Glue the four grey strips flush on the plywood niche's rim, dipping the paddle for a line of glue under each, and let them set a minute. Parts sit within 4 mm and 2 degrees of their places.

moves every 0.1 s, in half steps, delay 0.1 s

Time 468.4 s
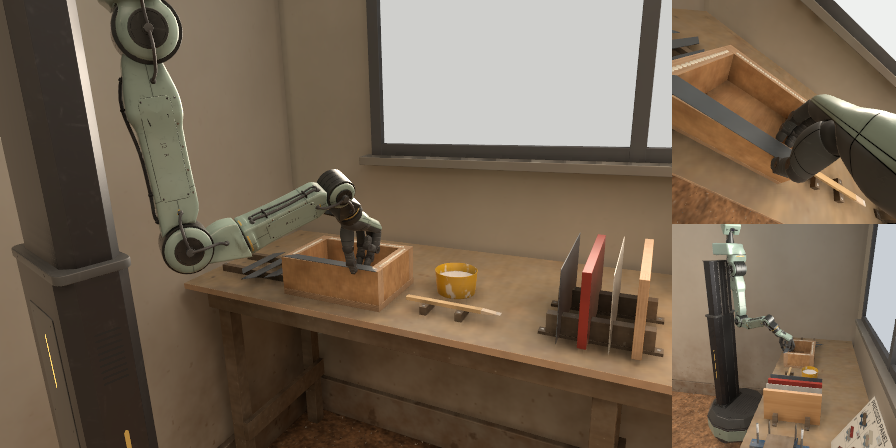C515 R507614567498600505554497584028t520532648i530579650m508580649r486552567e419576503

hold
hold
hold
Rm499495498
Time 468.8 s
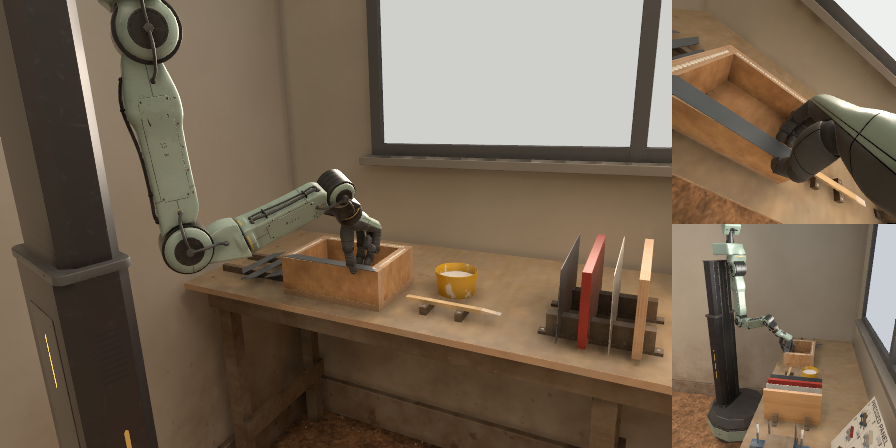C515 R507614567498600505554497584028t520532648i530579650m508580649r486552567e419576503

hold
hold
Rt500512497
hold
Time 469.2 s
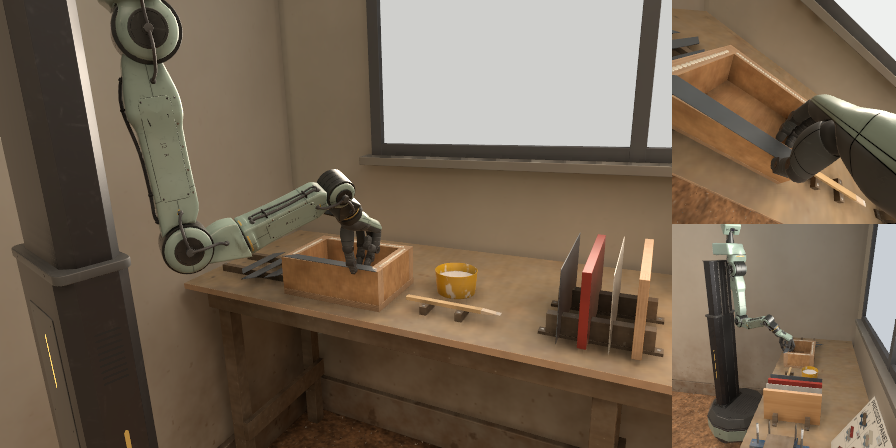C515 R507614567498600505554497584028t519532648i530579650m508580649r486552567e419576503

hold
Ri500493499
hold
hold
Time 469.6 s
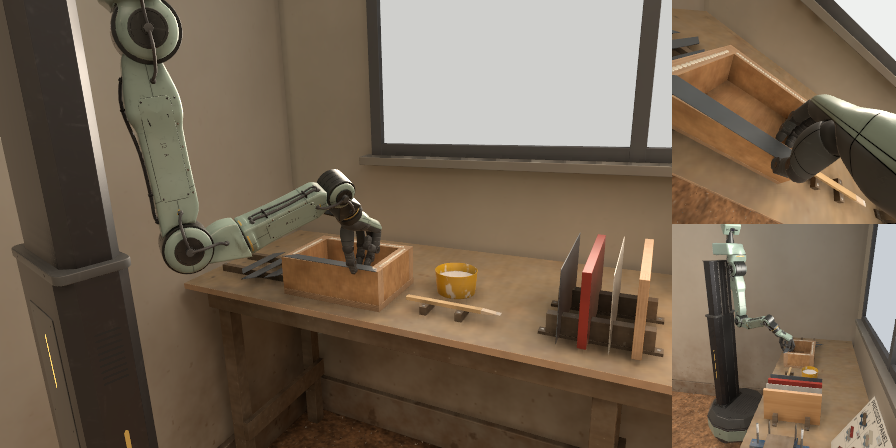C515 R507614567498600505554497584028t519533648i531579650m508580649r486552567e419576503

hold
hold
hold
hold
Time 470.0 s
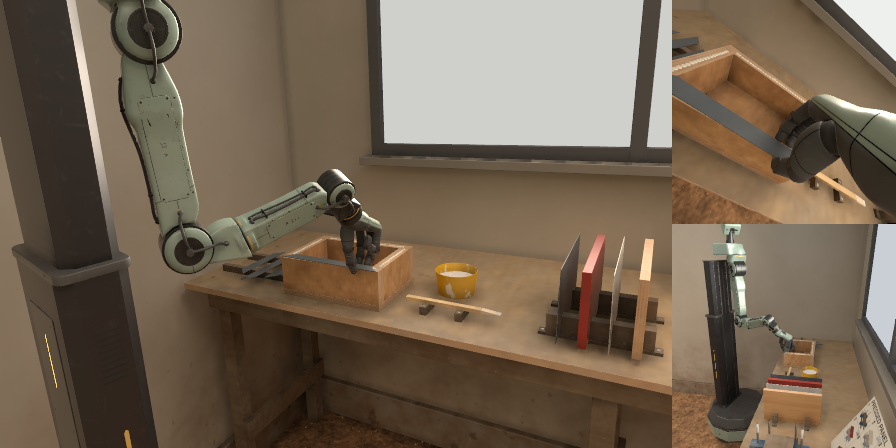C515 R507614567498600505554496584028t519533648i531579650m508580649r486552567e419576503

hold
hold
hold
hold
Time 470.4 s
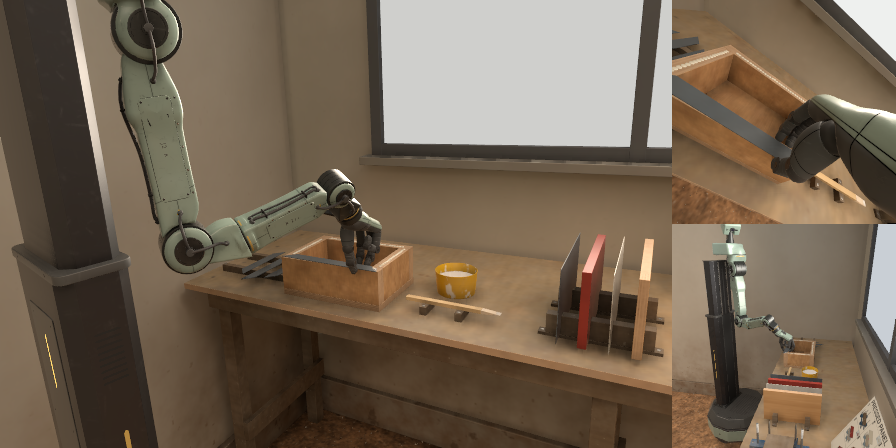C515 R507614567498600505554496584028t519533648i531579650m508580649r486552567e419576503

hold
Rt501509498i499495498m500496499
Rt500503500i500498500m500499500
Rt500499500i500501500m500501500
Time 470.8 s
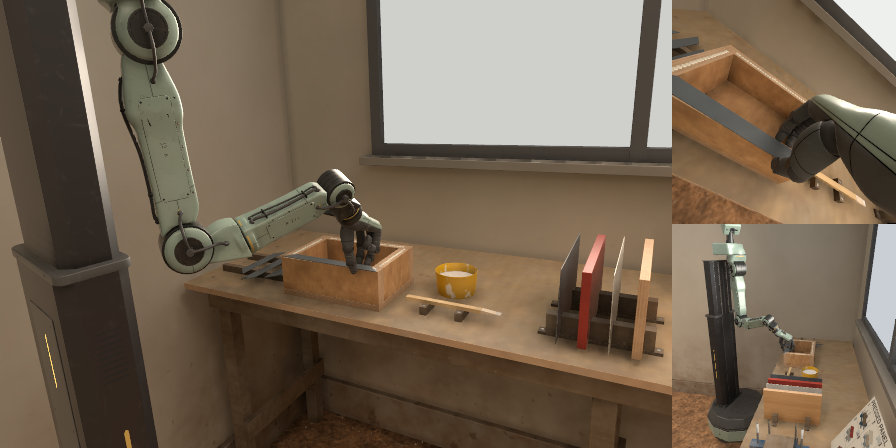C515 R507614567498600505554496584028t519532648i531579650m508580649r486552567e419576503

hold
Rt500499500i500501500m500501500
Ri500501500m500501500
Rt500497500i500503500m500503500
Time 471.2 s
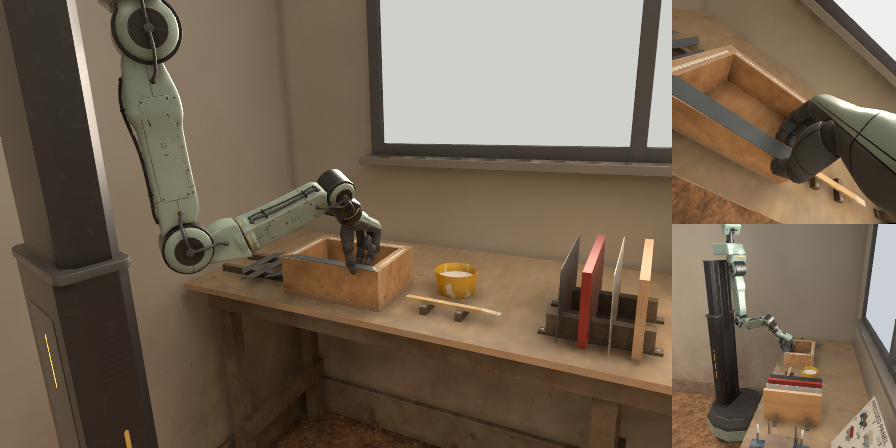C515 R507614567498600505554497584031t519531649i531581650m508582649r486552567e419576503

hold
Rt500498500r500499501
Ri500502500m501500500r500498506
Rr500496508
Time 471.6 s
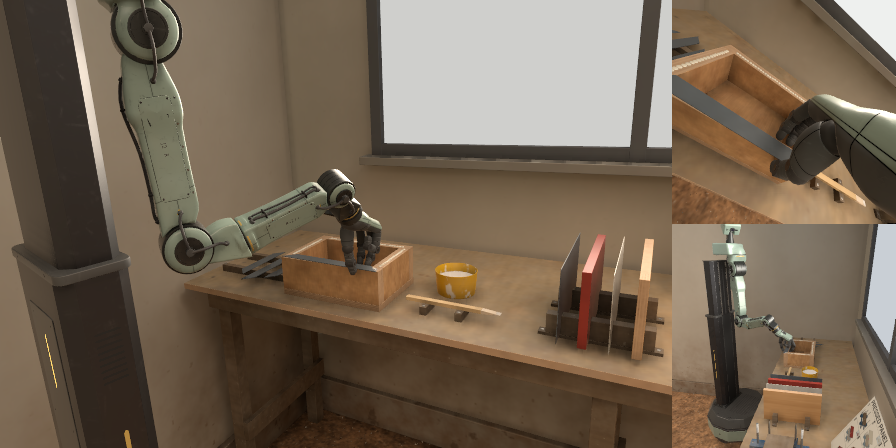C515 R507614567498600505554497584037t519528649i531583650m508584649r486551567e419576503

Rr500497508
R499494502r500499506
R499476502r500500505
R499458502i499499499
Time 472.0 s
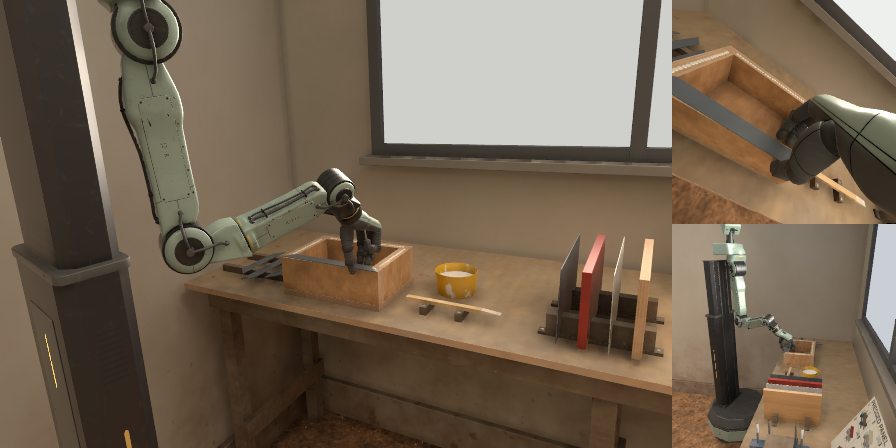C515 R507613567498600505554497584037t519528649i531585650m509584649r486548577e419576503

R492464514500492500500
R481480528500482500500
R467492542500472500500
R461498553500466500500
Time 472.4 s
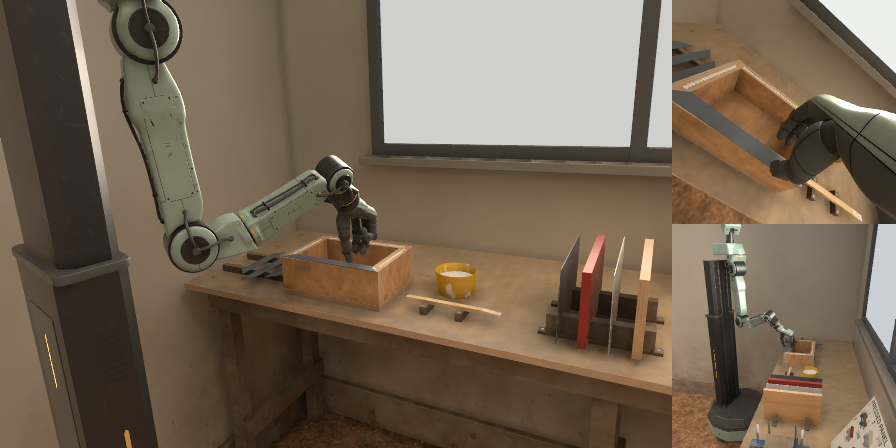C515 R504606572498600505546496589037t519528649i530584650m509584649r486548579e421576504

R458500556500464500500
R458500556500462500500
R458500556500462500500
R458498556500464503500
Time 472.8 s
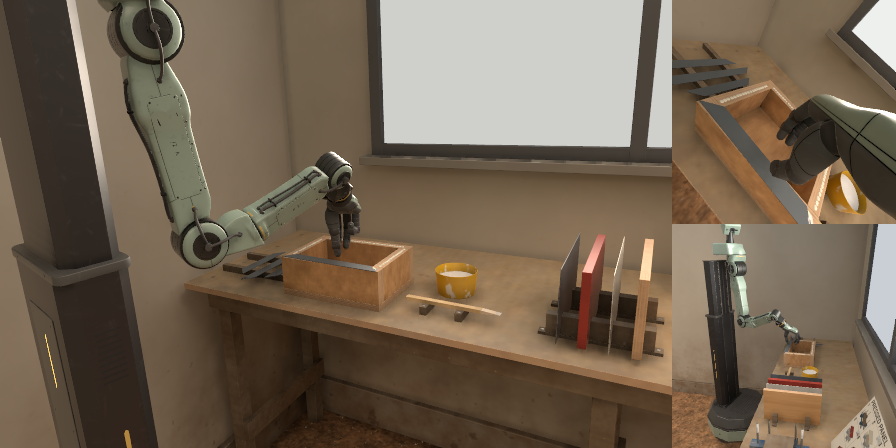C515 R494606584498600503519497598037t519528649i530584649m509584649r486548579e425575507

R457498555500464503500
R459500555502464501500
R459500555502464501500
R458500556502464501500
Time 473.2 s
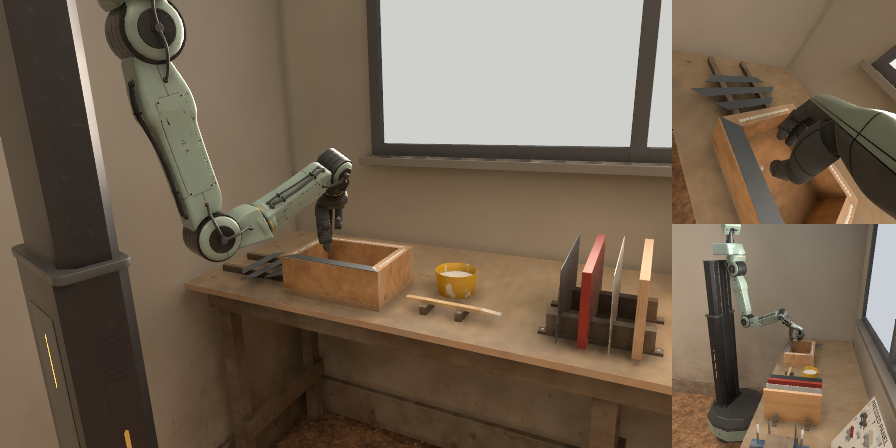C515 R485606596496600502491497600037t519528649i530584649m509584649r486548579e430574513

R458498556502462501500
R458498556500462500500
R458498556500464500500
R458500553502464501500
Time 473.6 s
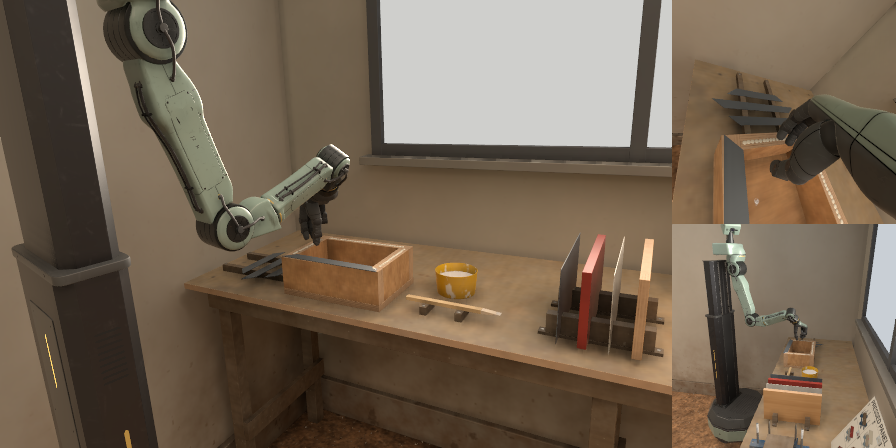C515 R475606609496600501462498593037t519528649i530584649m509584649r486548579e435572522

R457500555502464501500
R458498556502464501500
R459500555500464503500
R458504556499464502500
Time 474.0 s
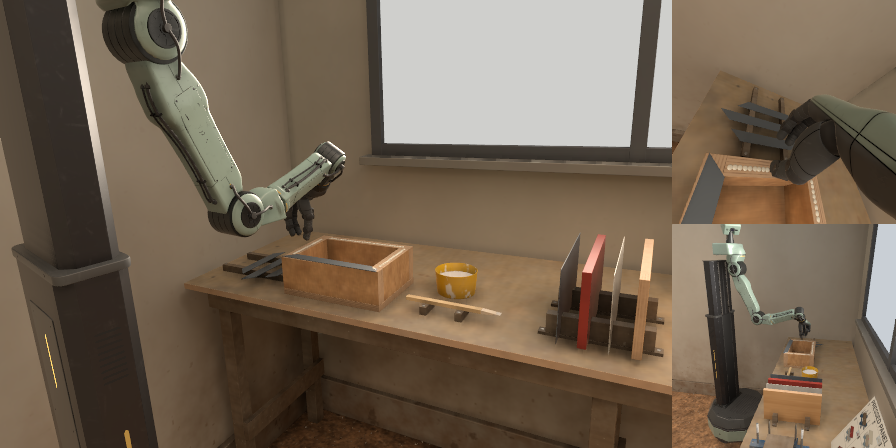C515 R466606621495600500438497578037t519528649i530584649m509584649r486548579e440568533

R458514556500464500500
R459530552502466501500
R469558539502474501500
R482578526503484500500
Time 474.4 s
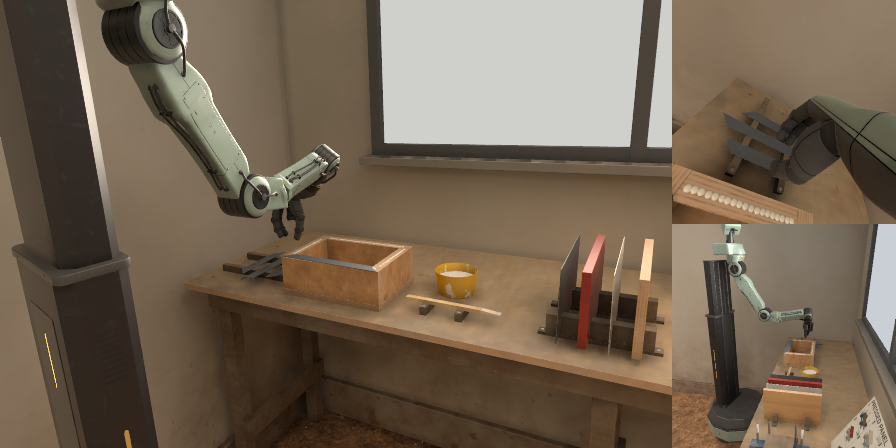C515 R457612633495600498419497559037t519528649i530584649m509584649r486548579e443561546

R491576511503492500500
R499560502
R501534498
hold
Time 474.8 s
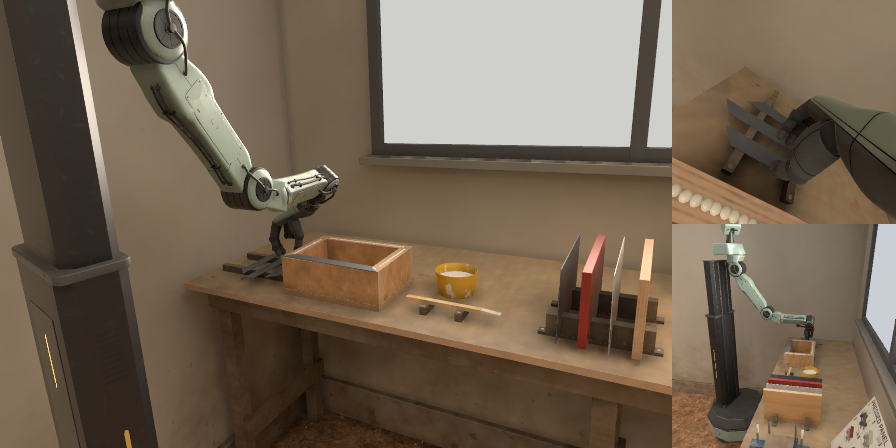C515 R455627636495600498416497554037t519528649i530584649m509584649r486548579e444558551

R500500500
hold
hold
hold
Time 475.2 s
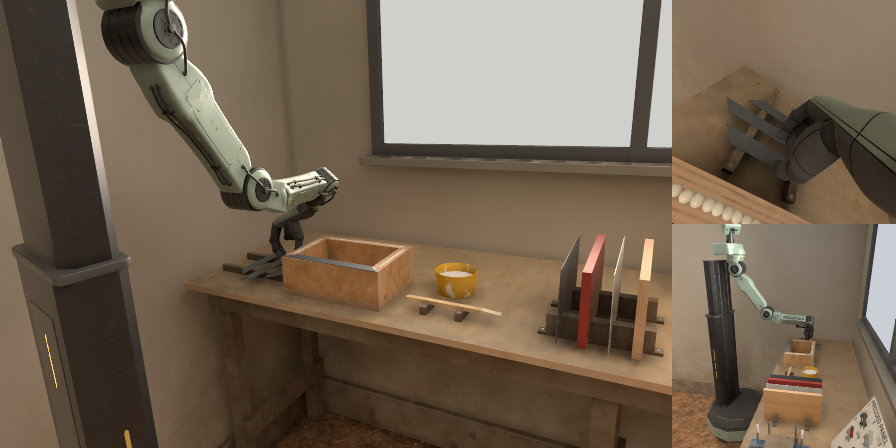C515 R455627636495600499416497554037t519528649i530584649m509584649r486548579e443558551

R501522498498500499500
R501542498
R500540500
R502526501500500500500t501502500m500499500
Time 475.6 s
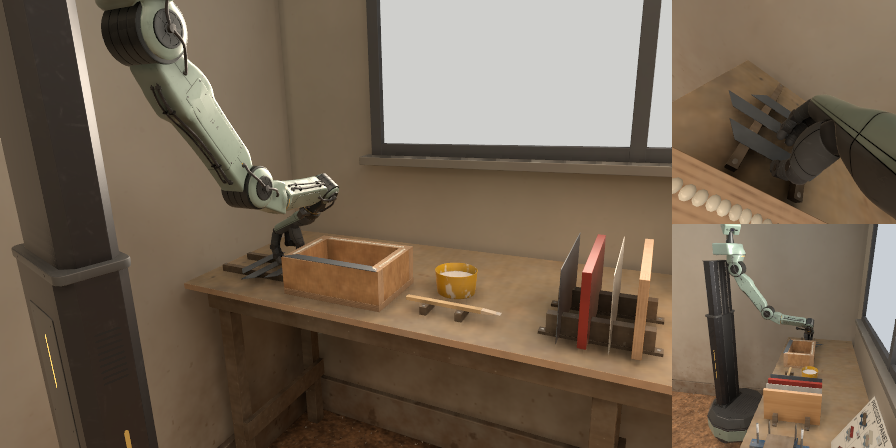C515 R455633635496600498416497554037t519528649i530584649m509584649r486548579e444557552

R500516500t501505500i500497500m500496500
R500508500
Rt500504500i500497500m500496500
R500500500t500504500i500497500m500496500
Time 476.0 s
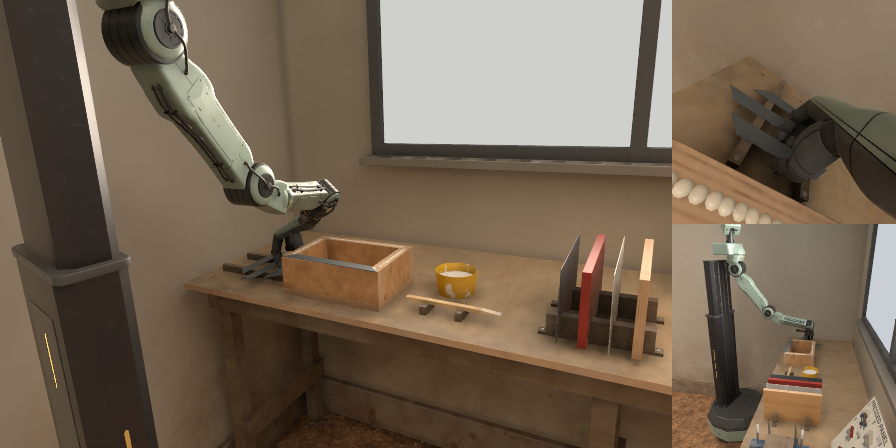C515 R455636636495600498416497554030t520532649i530581650m509580649r486548579e445556553

Rt500499500i500497500m500501500
Ri500497500
Rt500503499i500501500m499499500
Rt500508499i500500499m499496500r500500498
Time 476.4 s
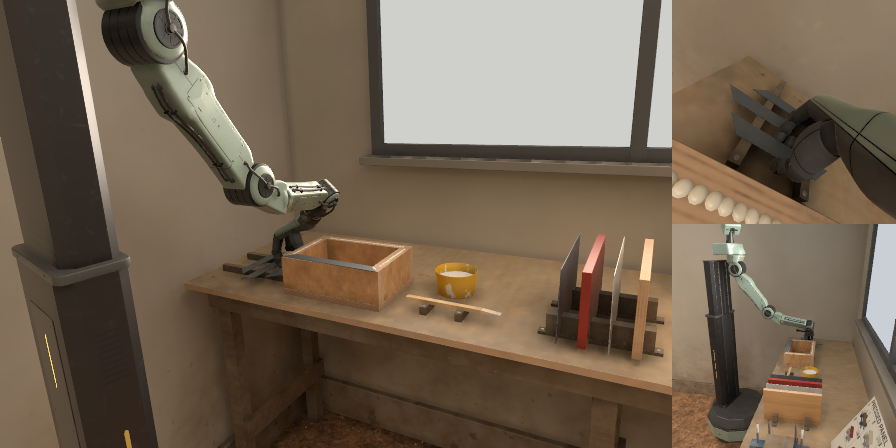C515 R455636636496600498416497554029t520531649i530579650m509581649r486548579e445556553

R500498500t501512498i500498500m499494499r500500496
R500482500i500496499
R500462500i500495499m500494498r500500496
R498440499i499494499r500500497
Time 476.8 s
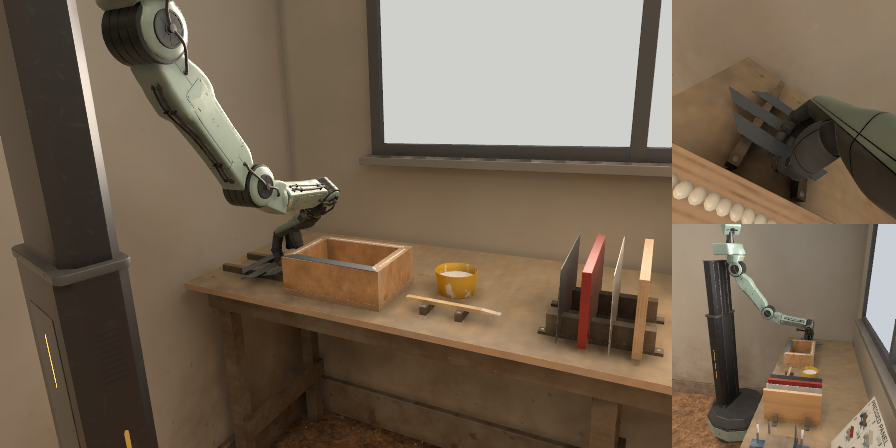C515 R455633636496600498416497554026t520535649i531580650m508579650r486548576e444557553

R498424499i499495499r500500497
R501412498r500501497
R507412495
R516426482r500501497
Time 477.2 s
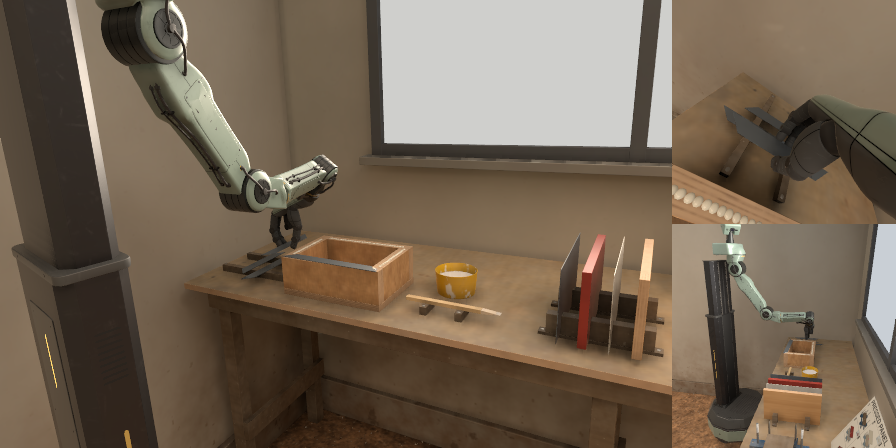C515 R455616635496600498416498554025t520534649i530579650m508579650r486549572e443559550

R529446469
R546468452r500501497
R557486441
R554500441499502502500
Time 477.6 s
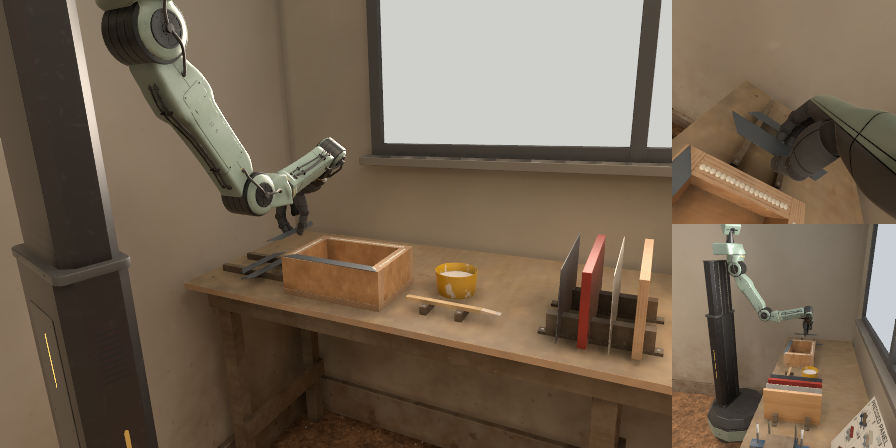C515 R463605627496600498416497554025t520534649i530579650m508579650r486550569e445560547

R546508452r500502499
R529518469
R514526486
R505520494
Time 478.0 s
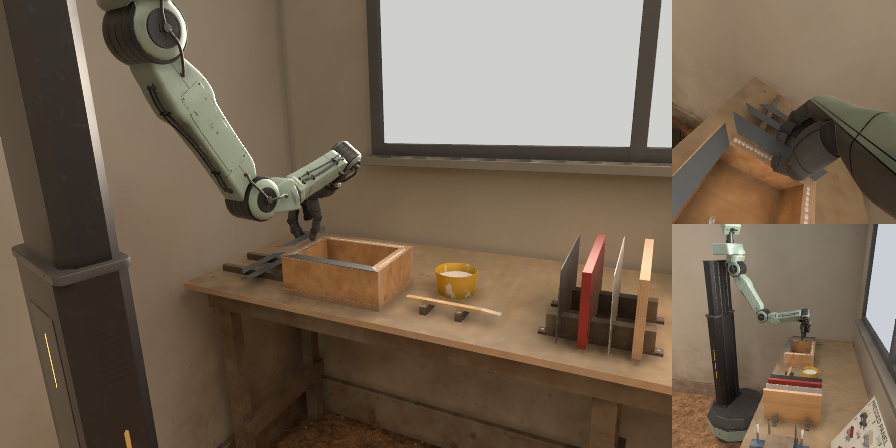C515 R471608618495600498417497555025t520534649i530579650m508579650r486552567e448562541

hold
hold
hold
R500504500498494499500
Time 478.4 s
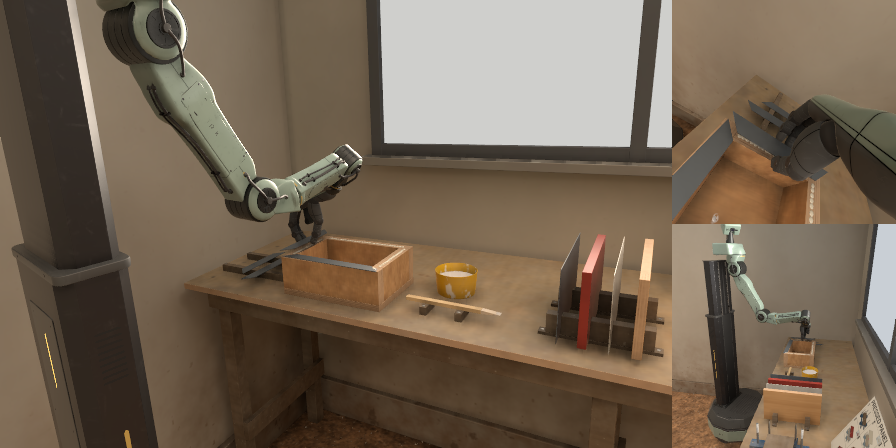C515 R472610617495600498417497555025t520534649i530579650m508579650r486552567e448562541

R502508501497492500500
R500506503499494502500
R500500500500498500500
R500498500
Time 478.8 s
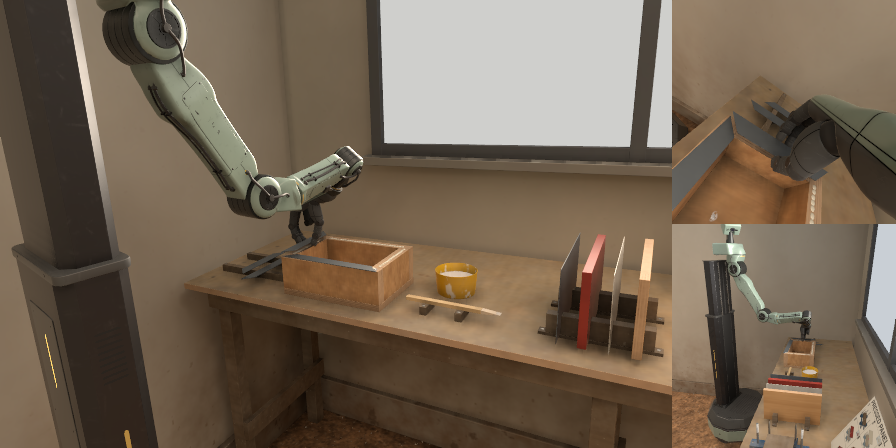C515 R472611617495600497414498551025t520534649i530579650m508579650r486552567e449561542

hold
R500500500
hold
R500504500
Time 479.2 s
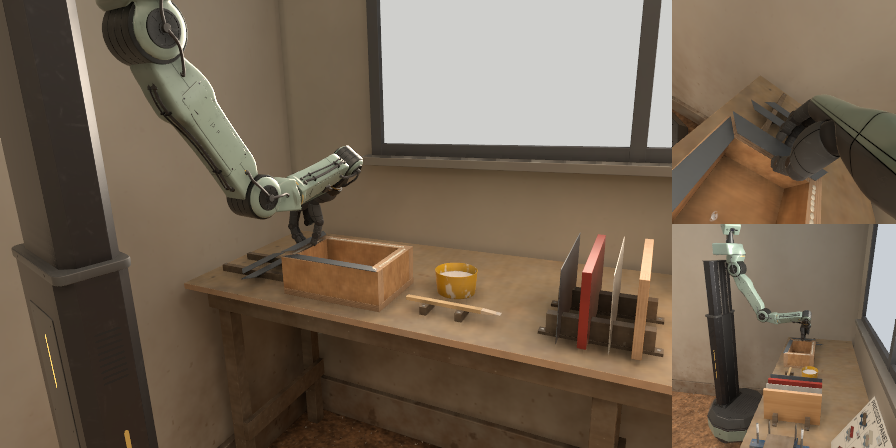C515 R472611617495600496414498552025t520534649i530579650m508579650r486552567e449561542

R500512500
R501518498
R502518497
R504516498t499510498m500494498
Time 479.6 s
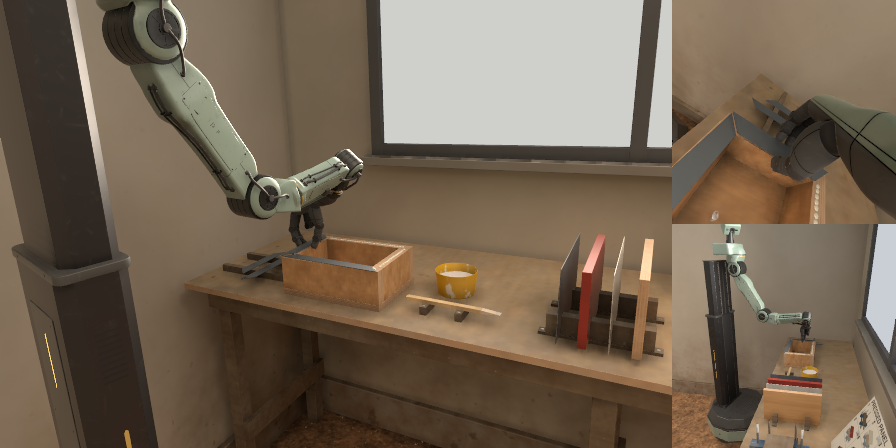C515 R472614617495600496414498552025t520534649i530579650m508579650r486552567e449561542

R504512498
Rt500507498i500497499m500496498
R500500500t500502500i500499500m500498500
R497494500t500499500i500499500m499500500
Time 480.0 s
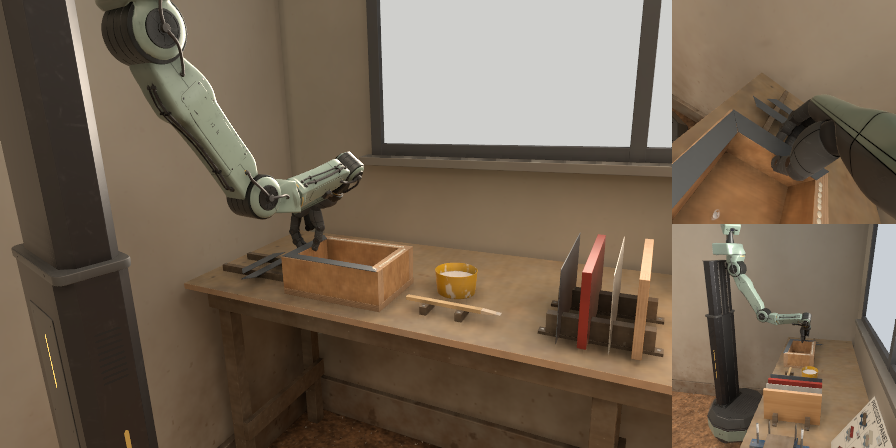C515 R472615617495600497414498551026t519535649i530580650m508579650r486552567e449561542

Ri500501500
R499496502t501499500m500501500
Ri500502500
Rt501497500i500503500m501503500
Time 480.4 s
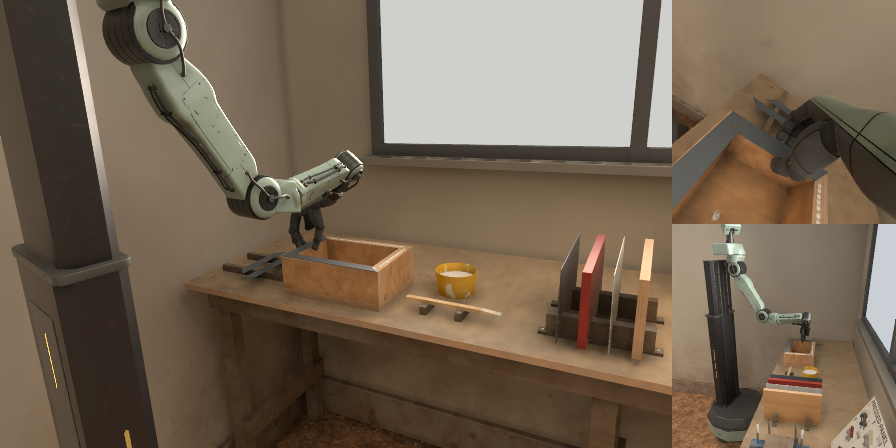C515 R472614617495600496414498552029t520532649i530580650m508580650r486552567e449561542

Rt500495499i500504500m500505499r500498503
Rt500495499r500497507
Rt499497500m500502500r500497508
R500496500t499500500r500498508
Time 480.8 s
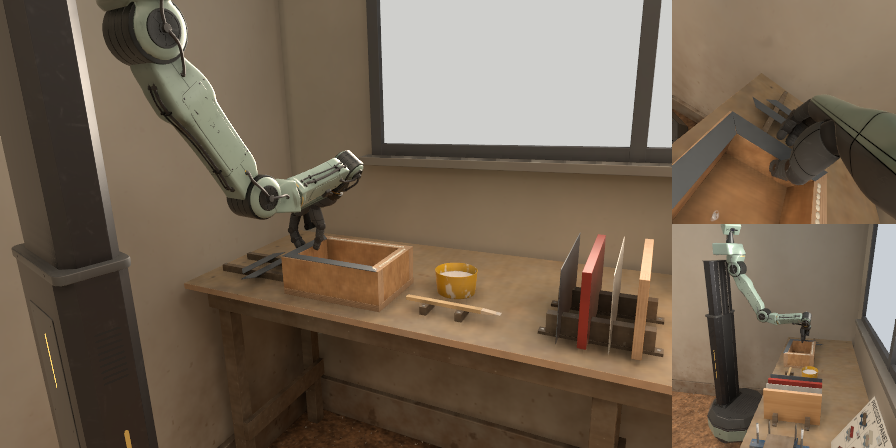C515 R472614617495600496414498552038t520527648i531584650m508585649r486549572e449561542

R500476500t500501500r500499506
R499458502i500499500
R488464509
R473480522
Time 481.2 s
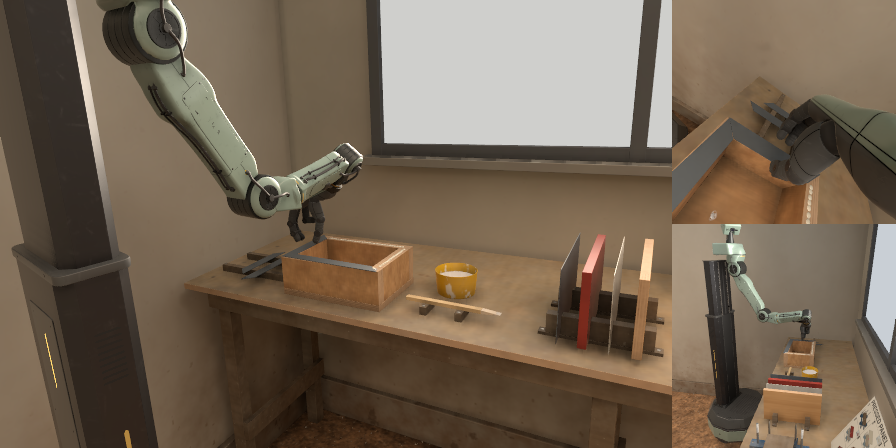C515 R472608618496600497414498552037t520528648i531584650m508585650r487548579e449561542

R452492541500502500500
R434498558
R425500566502502501500
R422502566
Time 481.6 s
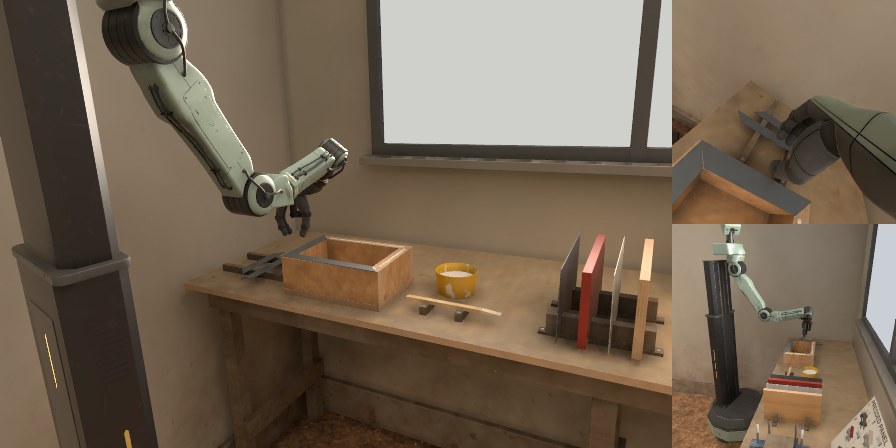C515 R460606628496600497415498552037t520528648i530584650m508585650r487548579e445560546

R429516561503502500500
R439534554503504500500
R457560538
R475580521
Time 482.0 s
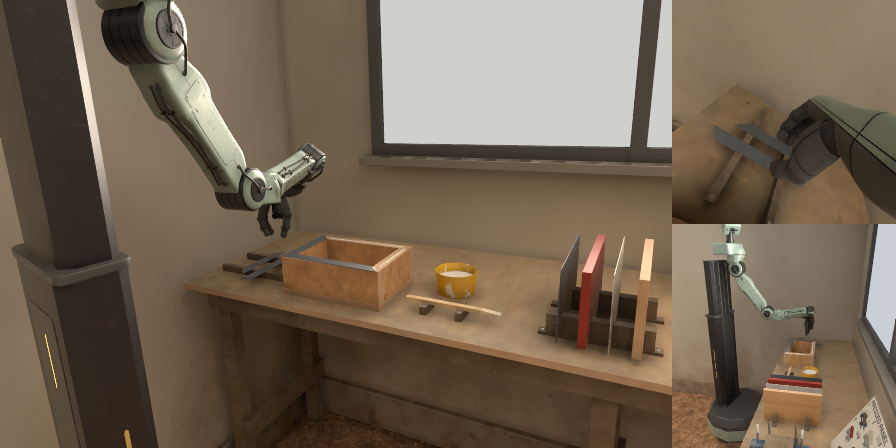C515 R445612641496600497416498554037t520528648i530584650m508585650r487548579e440558552

R490578510
R498560503
R501532498
hold
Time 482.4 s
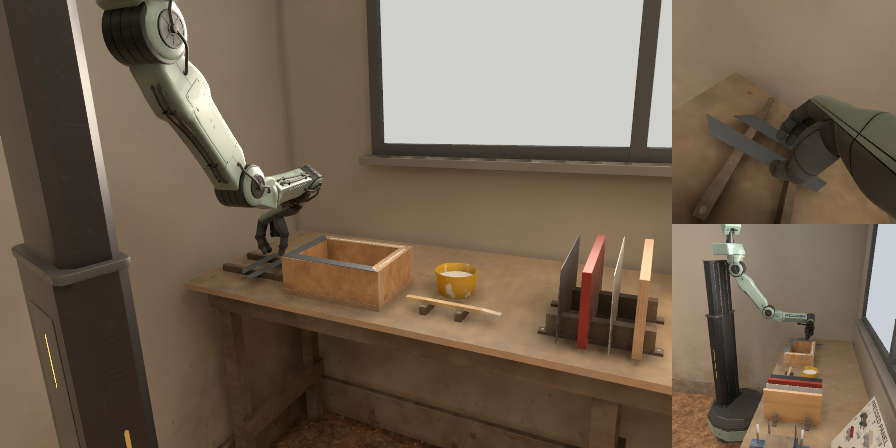C515 R443627643495600497416497554037t520528648i531584650m508585650r487548579e439557555

R501502498
hold
hold
hold
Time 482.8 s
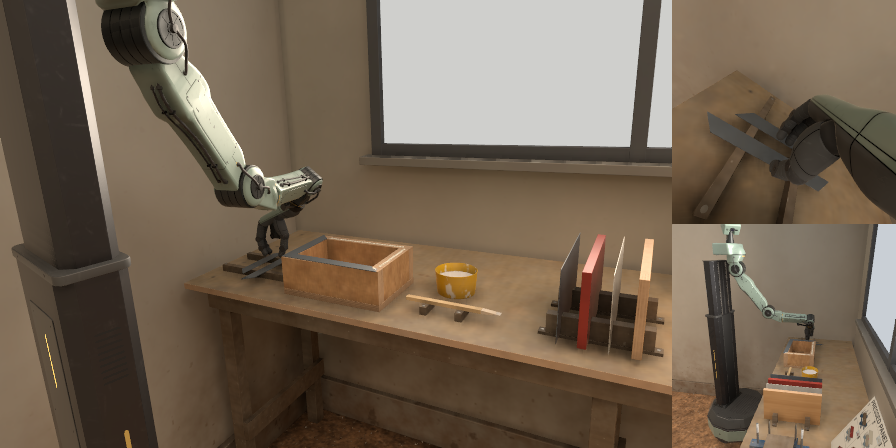C515 R443627643495600498416497554037t520528648i531584650m508585650r487548579e439557555

R500520500
R498540499
R498538499
R500526500t500501500i500499500m500498500
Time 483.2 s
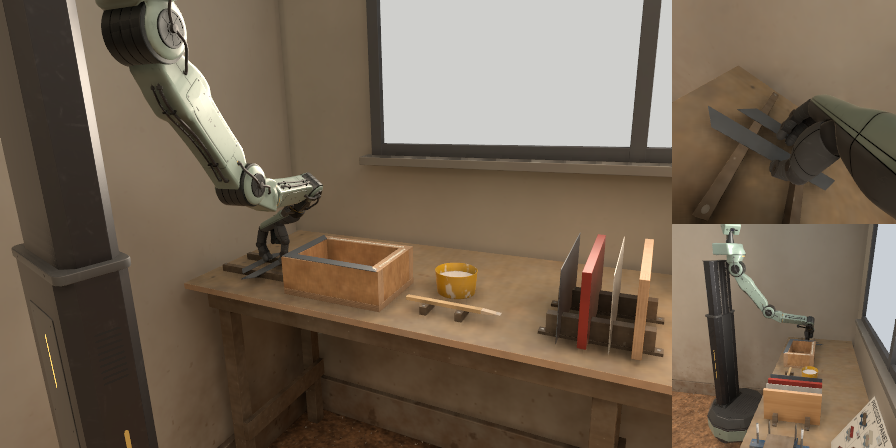C515 R443633643495600498416497554037t520528648i531584650m508585650r487548579e439556556

R500516500503500500500t500504500i500496500m500495500
R500508500m500495500
Rt500504500i500496500m500495500
Rt500503500i500496500m500496500
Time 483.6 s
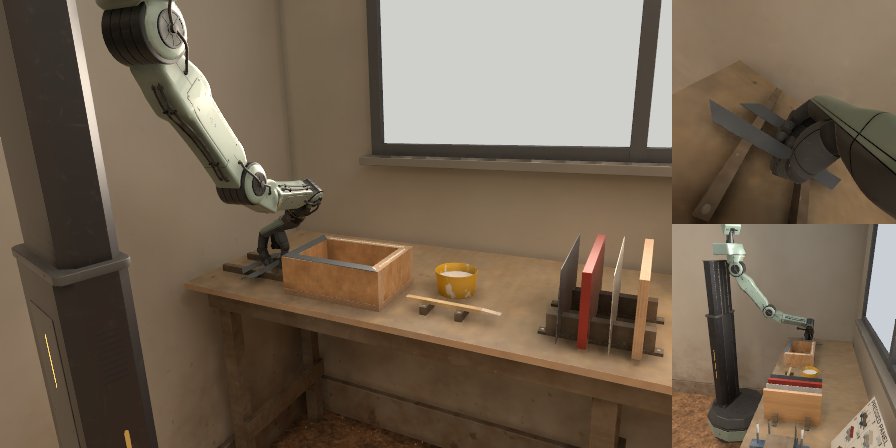C515 R443636643495600499416497554030t520531648i530580650m508580650r487548579e440556556

Rt500504500
Rt500502500i500500499m500499499
Rt500506498i500499499m500497498r500501498
Rt500510498i500497499m500496498r500500496
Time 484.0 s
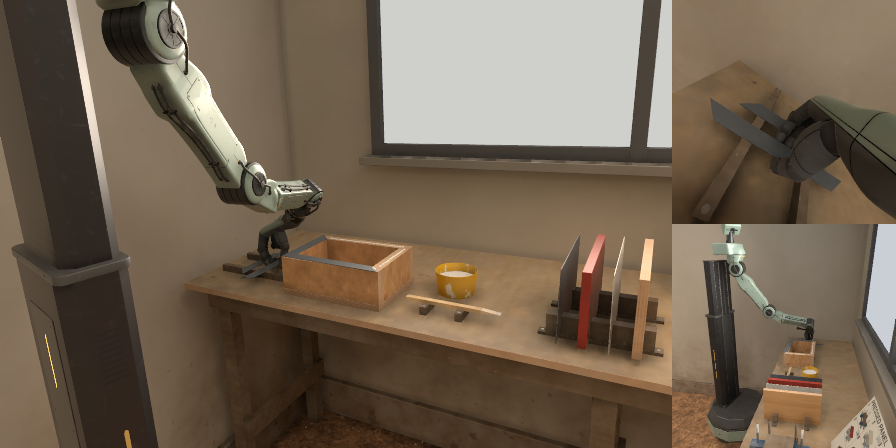C515 R443636643495600499416497554028t520532649i531579649m508578650r487548579e440556556

R500498500t500509498
R500480500i499496499m500495498r500500497
R500458500t500509498i499495499m499494498r500500497
R500434500r500500497
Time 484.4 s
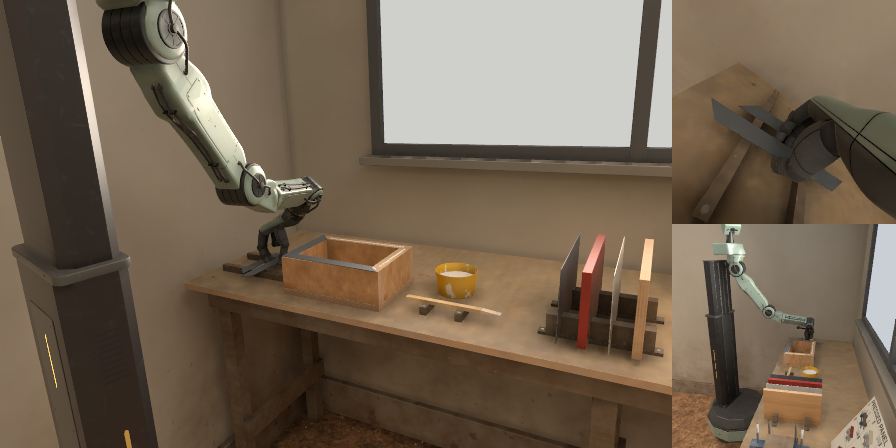C515 R443633643495600499416497554026t520533648i531578649m509578649r487548575e439556556

R501416498r500501497
R505406497499502502500m500495499r500501497
R512410494497508500500
R529432492497518500500r500501497
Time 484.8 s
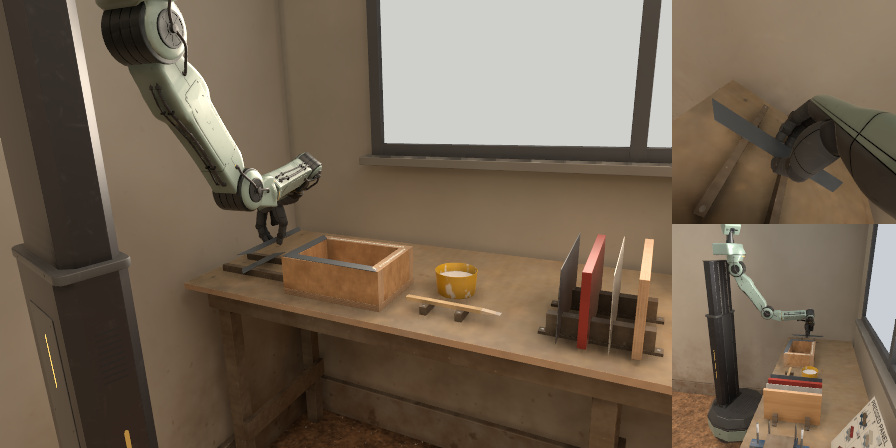C515 R444614642495600499417497556026t520533648i530578650m508578650r486549571e438559553

R546454488500528500500
R555476482500534500500
R556492481499536502500t501509498r500501498
R556498481499534502500
